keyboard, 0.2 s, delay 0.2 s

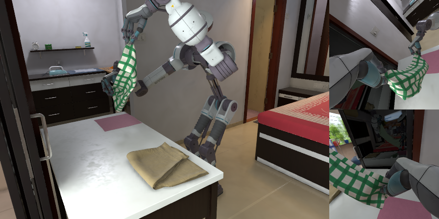R -332 317 1390, 30 71 -63, -84 -13 -53, 0, tips 21 49 154, 30 65 156, 5 61 154. L -162 8 1134, -33 93 -15, 85 23 -47, 0, tips 19 -48 154, 31 -64 155, 8 -62 155. Base. Camera 1394, -1 30 95, 100 3 0

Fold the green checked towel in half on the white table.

R> a12 r3 w1 i2 e1 j3 L> a2 f21 s14 i3 q5
